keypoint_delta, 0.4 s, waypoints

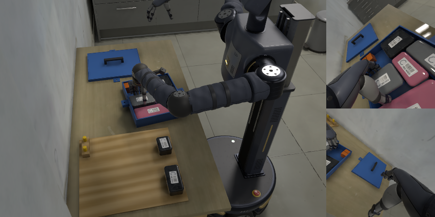R -13 777 1525, 0 100 0, -99 0 -17, 96, tips 15 -12 123, 21 106 124, 4 106 125, -13 107 122, -28 104 102. L -100 987 1121, 5 99 -16, 29 -16 -94, 81, tips 15 0 125, 21 -96 126, 4 -95 125, -13 -95 122, -27 -91 108. Base. Camera 1040, 0 69 73, 100 0 0

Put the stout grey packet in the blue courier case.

R500499499t500500500 L504500485498501504501499496t500500500i500501500m500500500r500499500l500498499 B500500500
